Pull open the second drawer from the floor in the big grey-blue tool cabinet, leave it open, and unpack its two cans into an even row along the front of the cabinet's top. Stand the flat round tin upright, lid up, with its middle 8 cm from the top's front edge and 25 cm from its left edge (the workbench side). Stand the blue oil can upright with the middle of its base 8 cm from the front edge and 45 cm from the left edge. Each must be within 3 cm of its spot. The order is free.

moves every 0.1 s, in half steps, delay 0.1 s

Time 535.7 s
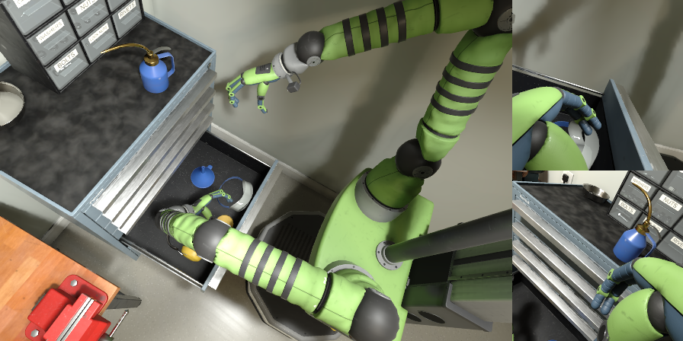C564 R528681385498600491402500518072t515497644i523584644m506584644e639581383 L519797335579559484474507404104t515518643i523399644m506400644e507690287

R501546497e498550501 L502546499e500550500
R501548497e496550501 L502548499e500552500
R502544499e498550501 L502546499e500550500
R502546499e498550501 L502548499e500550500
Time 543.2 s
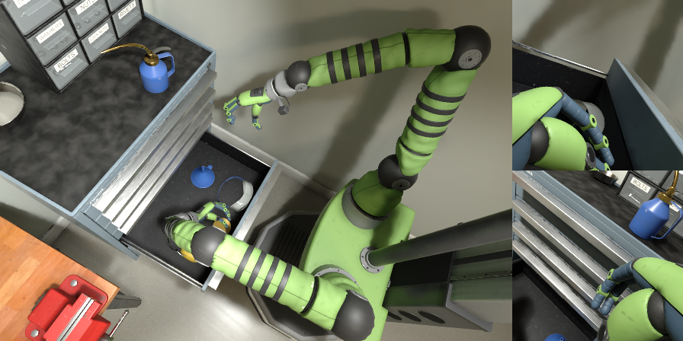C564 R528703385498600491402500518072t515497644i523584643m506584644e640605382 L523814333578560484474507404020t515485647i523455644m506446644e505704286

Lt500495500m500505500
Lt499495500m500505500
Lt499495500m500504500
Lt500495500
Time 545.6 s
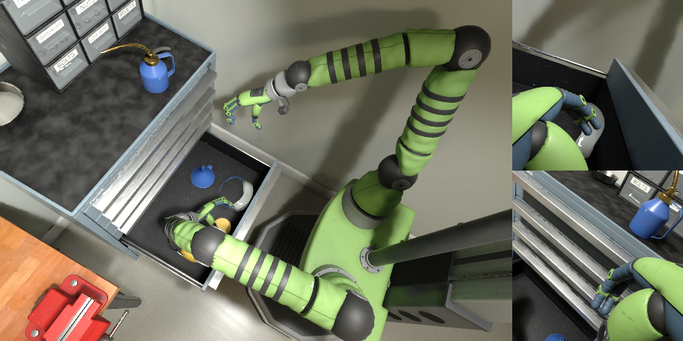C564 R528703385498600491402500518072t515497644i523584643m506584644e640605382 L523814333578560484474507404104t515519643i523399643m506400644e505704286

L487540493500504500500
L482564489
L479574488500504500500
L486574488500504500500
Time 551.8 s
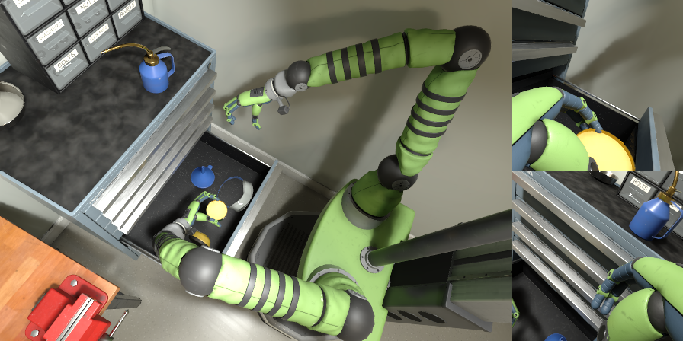C564 R528703385498600491402500518072t515497644i523584643m506584644e640605382 L510784333578560519518507402088t516510645i523408644m506407644e501674267

L473402502500456500500
L473402502500456500500
L474402504500456500500
L474400504500456500500
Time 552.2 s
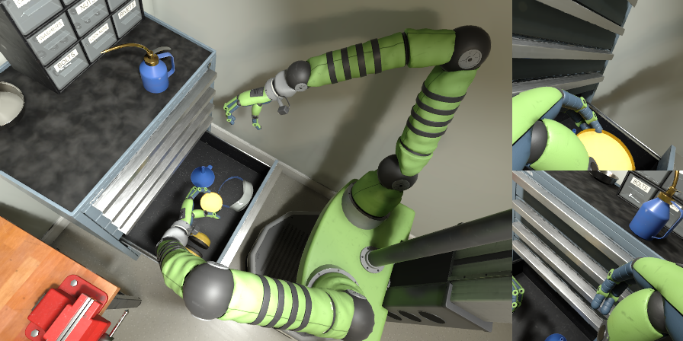C564 R528703385498600491402500518072t515497644i523584643m506584644e640605382 L504766335570560540544507411088t515510645i523408644m506406644e505657257

L475400506500456500500
L477400505502456499500
L477400505502456499500
L477400505500456500500
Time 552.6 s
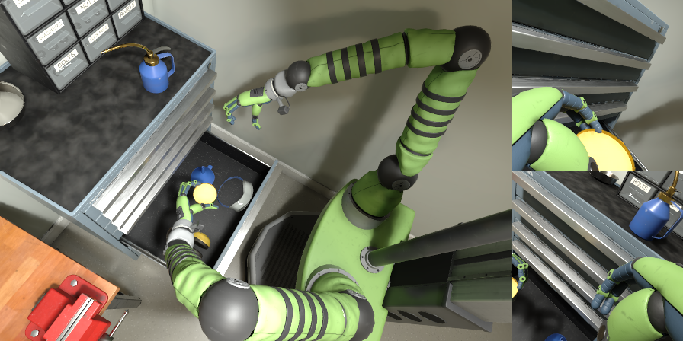C564 R528703385498600491402500518072t515497644i523584644m506584644e640605382 L499749337556560557568507427088t515510645i523407644m506406644e513641248

L473394507500456500500
L471388509500456500500
L466382511501456502500
L464380511500458500500
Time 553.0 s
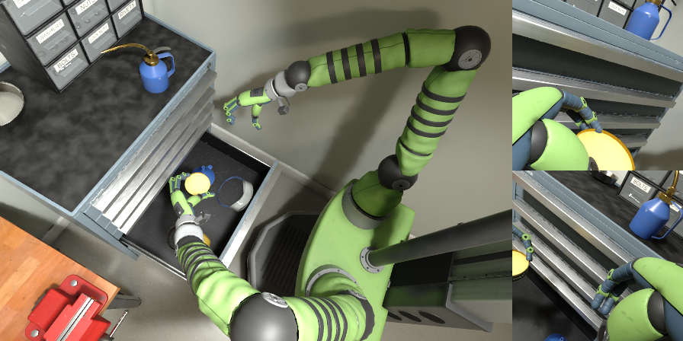C564 R528703385498600491402500518072t515497644i523584643m506584644e640605382 L493730339538560571585507448088t515510645i523407644m506406644e525626241

L462380514500460500500
L461380515500464500500
L459380517501466502500
L455378518500468500500
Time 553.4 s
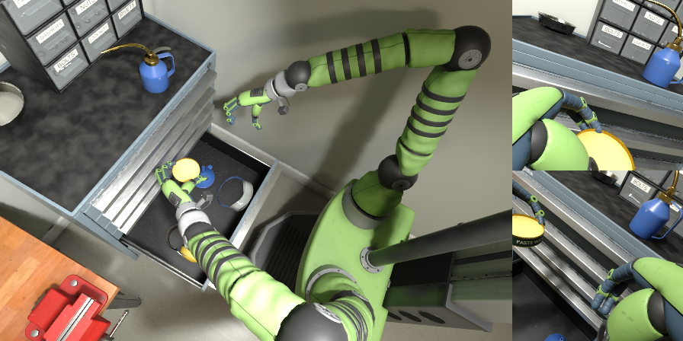C564 R528703385498600491402500518072t515497644i523584644m506584644e640605382 L484708342520560578595507470088t515510645i523407644m506406644e539615237

L452380519500470500500t500478504i498523498
L446386521500472500500
L436400529501474502500
L422414537501474502500
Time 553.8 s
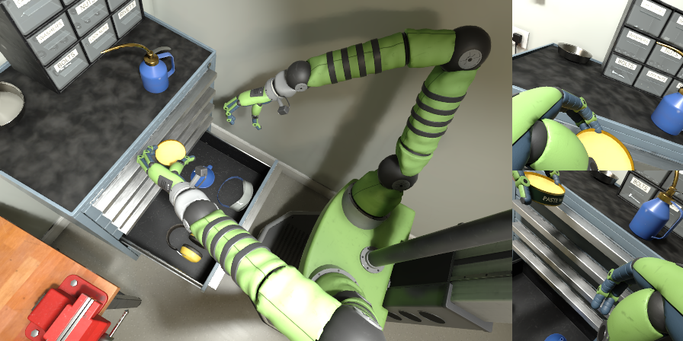C564 R528703385498600491402500518072t515497644i523584644m506584644e640605382 L474688345505560580599507488088t514510645i522408644m506406644e550608236

L406442547501478502500
L395466552500484500500
L388494552500488500500
L387508553501492502500
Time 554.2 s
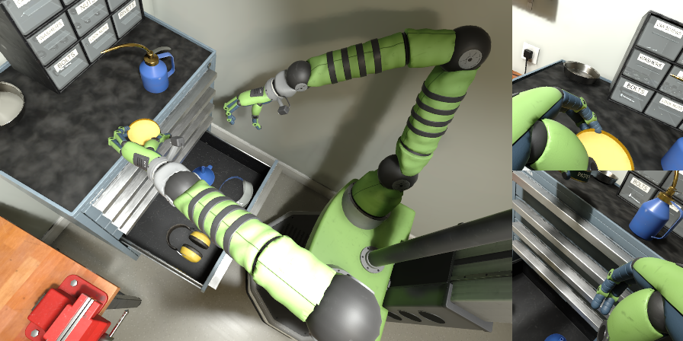C564 R528703385498600491402500518072t515497644i523584643m506584644e640605382 L456678354496560580600507500088t514510645i522408644m506406644e549609247

L395518552501494502500
L406524547501494502500
L434536531
L464546518t502479504
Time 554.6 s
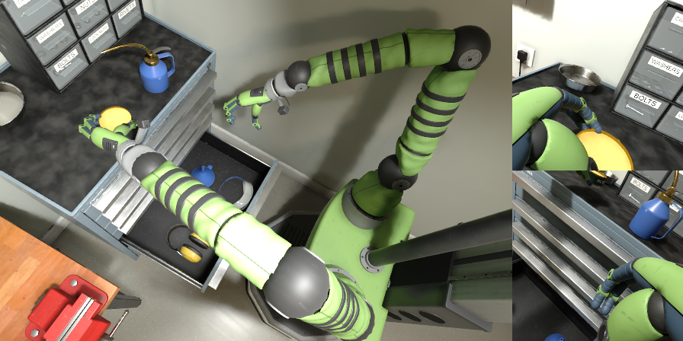C564 R528703385498600491402500518072t515497644i523584643m506584644e640605382 L438681363493560580600507504088t514510645i522408644m506406644e536618258

L487550504
L496546501
L499538498
L501526497
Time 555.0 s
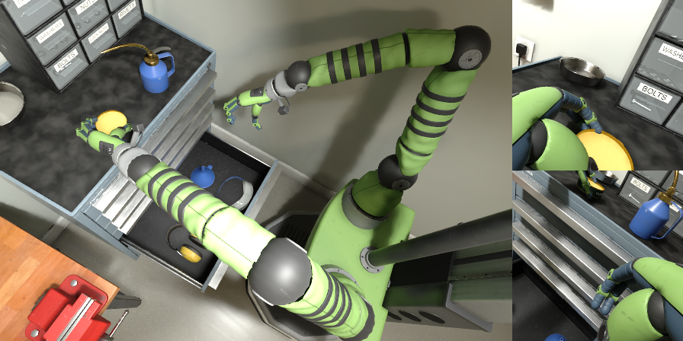C564 R528703385498600491402500518072t515497644i523584643m506584644e640605382 L434690365492560580600507505088t515510645i522408644m506407644e531623263

L501514497
hold
hold
hold
Lt501489503i499511500m500505500
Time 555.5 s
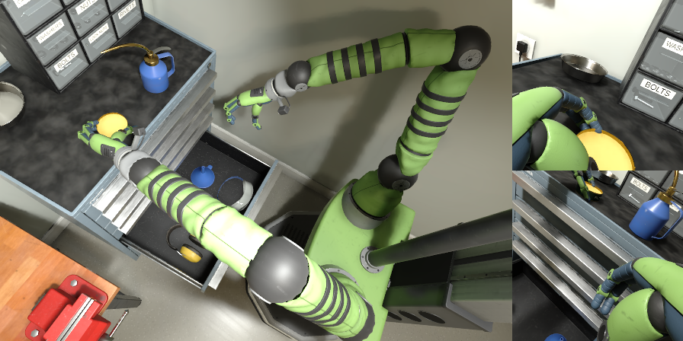C564 R528703385498600491402500518072t515497644i523584643m506584644e640605382 L434693365491559580600508505089t515511644i522408644m506407644e530624263

L503500497t499500500i499500500m499500500
Lt500501501i500499500m500499500
Lt500501499i500499500m500499500
L502498499t500499500i500498500m500498500
Lt500501499i500498500m500497500
L502496499t500506500i500492500m500492500
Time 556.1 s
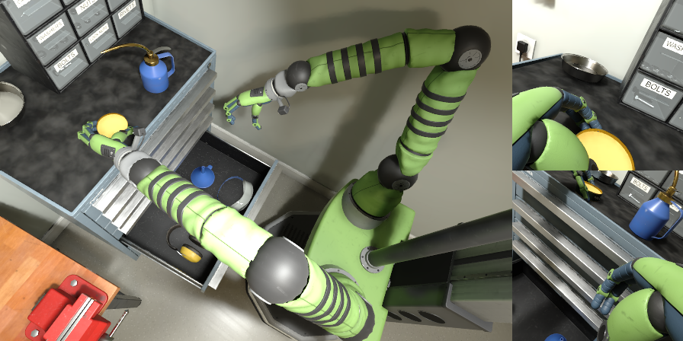C564 R528703385498600491402500518072t515497644i523584643m506584644e640605382 L434693364492560580600507505094t515513644i523405644m507404644e530624263

L501492497t500508498i500494500m499492500
L503474495t499512495m499495499
L503452491t499507497m500500499
L507436483t500500499m500501500
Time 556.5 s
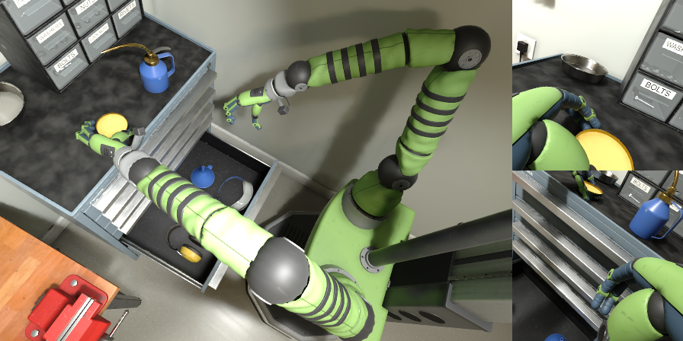C564 R528703385498600491402500518072t515497644i523584643m506584644e640605382 L434692364492560580600507505109t515521643i523398644m506396644e531624263

L513434475t500497501
L525440459
L540444441
L554446420
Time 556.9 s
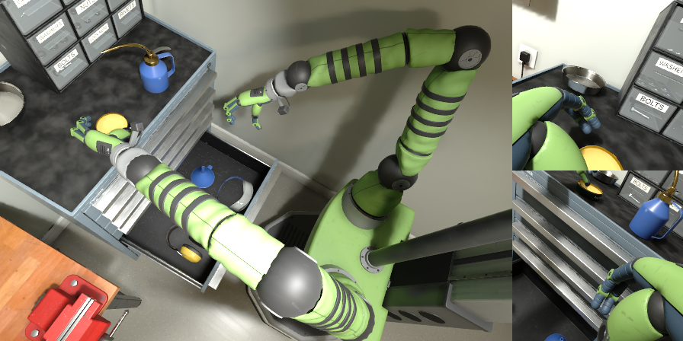C564 R528703385498600491402500518072t515497644i523584643m506584644e640605382 L436681360492560580600507505108t515520642i523398644m506397644e535619257

L565448408
L568450403
L570450402
L566452404
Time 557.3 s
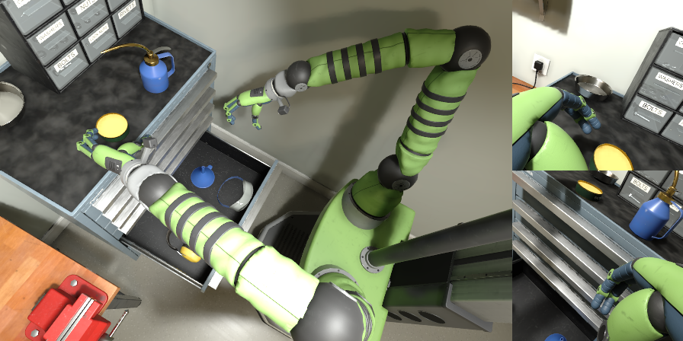C564 R528703385498600491402500518072t515497644i523584644m506584644e640605382 L447672345491559580600508505108t515520643i523398644m506397644e546610242

L566454410
L554462424
L541470445
L524484469
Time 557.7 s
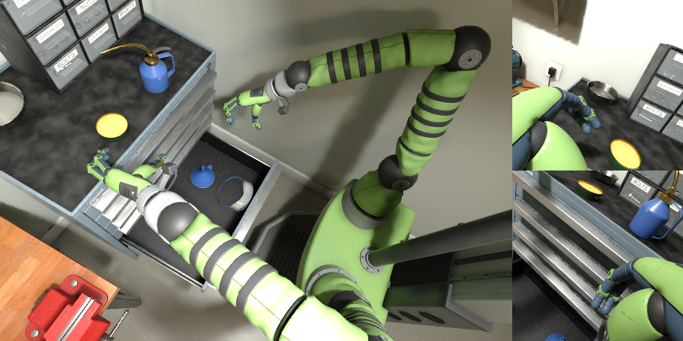C564 R528703385498600491402500518072t515497644i523584644m506584644e640605382 L458664328491559580600508505108t515520643i523398644m506397644e558606226

hold
hold
hold
hold
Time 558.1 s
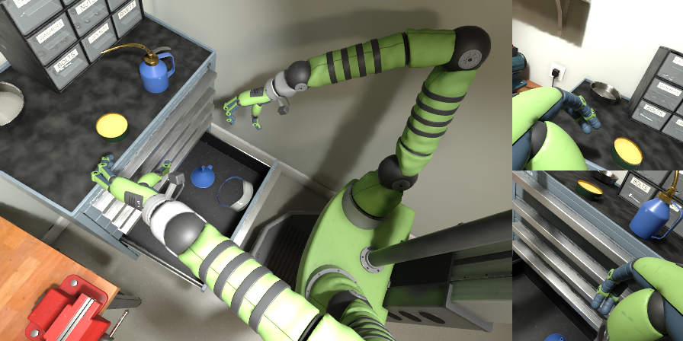C564 R528703385498600491402500518072t515497644i523584643m506584644e639605382 L461662324492560580600507505108t515520643i523398644m506397644e562606222

hold
hold
hold
hold
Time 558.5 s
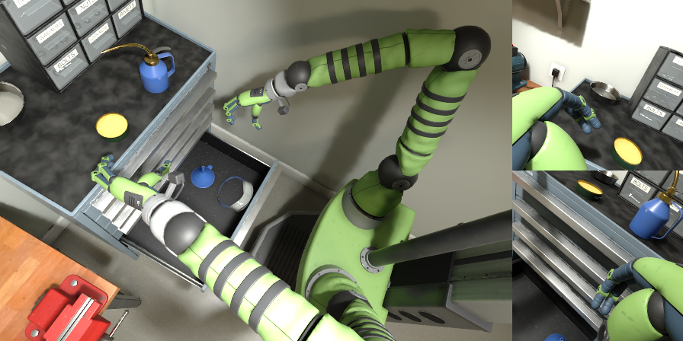C564 R528703385498600491402500518072t515497644i523584643m506584644e640605382 L461662324492560580600507505108t515520643i523398644m506397644e562606222

hold
hold
hold
hold
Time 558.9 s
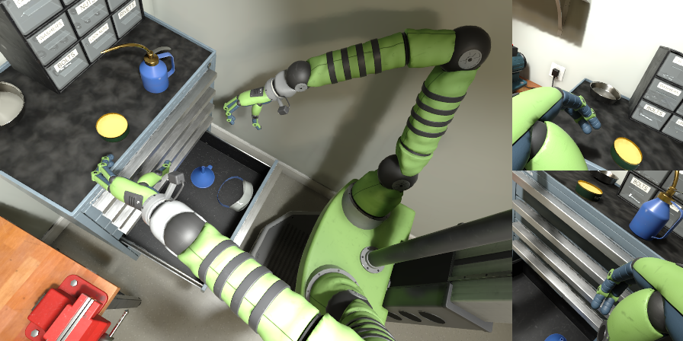C564 R528703385498600491402500518072t515497644i523584643m506584644e640605382 L461662325492560580600507505108t515520643i523398644m506397644e562606222

done
